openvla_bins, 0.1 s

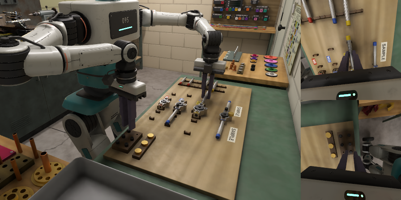R -77 85 768, 0 89 45, -76 -29 58, 23. L 259 -21 1012, 0 89 45, 90 19 -39, 15. Base. Camera 483, 0 -90 -45

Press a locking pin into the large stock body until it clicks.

128 128 128 128 128 128 46 128 128 128 128 128 128 16 128 128 128
